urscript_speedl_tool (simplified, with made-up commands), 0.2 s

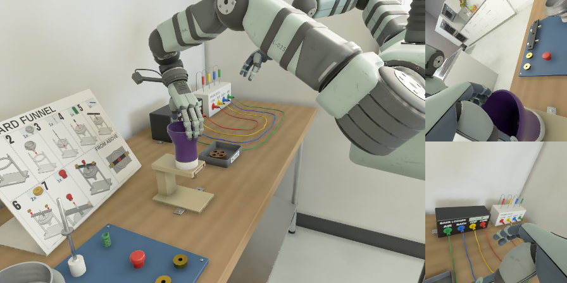R 111 211 1025, -50 86 -9, -17 1 99, 73, tips 13 -3 104, 20 82 105, 5 82 105, -8 34 55. L -81 275 699, 0 100 1, -51 -1 86, 78, tips 15 8 104, 18 -82 104, 3 -82 105, -11 -80 102. Base. Camera 1289, -1 40 91, 100 3 0

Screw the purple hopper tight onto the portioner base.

right: speedl(in_tool([0.001, -0.002, 0.000, 0.00, 0.00, 0.00]), a=5)
right: rq_move(27)
right: set_thumb([0.000, 0.000, 0.000])
right: set_index([0.000, 0.000, 0.000])
right: set_middle([0.000, 0.000, 0.000])
right: set_ring([0.000, 0.000, 0.000])
left: speedl(in_tool([0.002, -0.001, 0.000, 0.02, 0.00, 0.30]), a=5)
left: rq_move(55)
left: set_thumb([-0.006, 0.001, 0.000])
left: set_index([0.000, 0.000, 0.000])
left: set_middle([0.000, 0.000, 0.000])
left: set_ring([0.000, 0.000, 0.000])
set_base([0.000, 0.000, 0.00])
